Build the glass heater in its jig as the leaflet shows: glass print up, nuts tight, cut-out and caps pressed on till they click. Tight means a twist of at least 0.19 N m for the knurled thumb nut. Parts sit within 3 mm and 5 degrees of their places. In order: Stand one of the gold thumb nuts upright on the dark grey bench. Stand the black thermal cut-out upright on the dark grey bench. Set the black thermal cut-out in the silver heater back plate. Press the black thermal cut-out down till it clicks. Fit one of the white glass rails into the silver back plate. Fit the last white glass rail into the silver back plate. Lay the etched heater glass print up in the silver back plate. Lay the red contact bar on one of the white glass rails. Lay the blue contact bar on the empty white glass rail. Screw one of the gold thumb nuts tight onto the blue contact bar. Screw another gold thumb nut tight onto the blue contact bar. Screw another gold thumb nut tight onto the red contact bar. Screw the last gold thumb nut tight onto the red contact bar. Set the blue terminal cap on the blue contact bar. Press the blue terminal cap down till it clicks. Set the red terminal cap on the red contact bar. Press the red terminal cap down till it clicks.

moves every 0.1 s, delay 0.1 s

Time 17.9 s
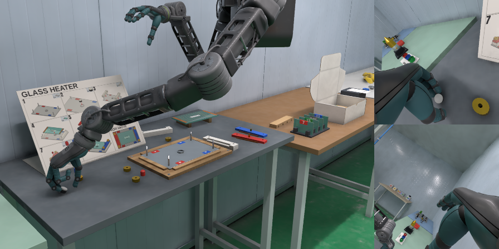C519 R460533587458571443458429443096t515488623i521606624m504606625r487607622e529585669 L408637502499600500592500538032t515477624i524429625m506429625r490460566e514554492

L501476497
L502486496
L501494496500500500500
hold
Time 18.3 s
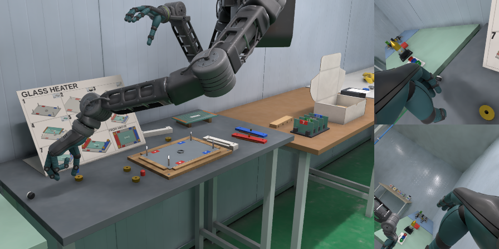C519 R460533587458570443458429443096t515488623i521606624m504606625r487607622e529585669 L408627500499600501592500539032t515477624i524429625m506429625r490460566e516551487

hold
hold
L502501507e499498499
L503501516
L505500527
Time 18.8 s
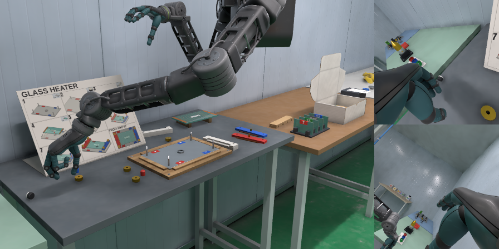C519 R460533587458571443458429443096t515488623i521606624m504606625r487607622e529585669 L409627501499600501592500539032t515477624i524429625m506429625r490460566e516551487

L507500534
L508501538
L507501536499501500500
L505500528
